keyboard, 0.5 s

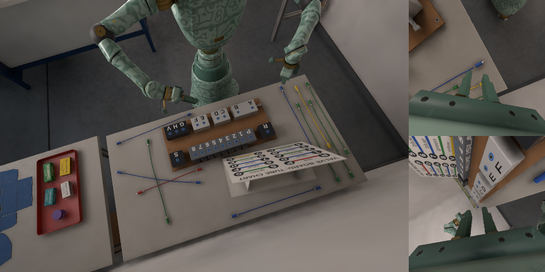R -108 838 475, 89 45 -8, -41 87 27, 24. L 358 881 610, 10 100 0, 46 -4 89, 24. Base. Camera 1801, -7 94 33, 100 7 0

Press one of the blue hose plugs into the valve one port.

R> d11 f4 w3 k15 q28 j10 L> a6 f7 s14 i1 q8 l2
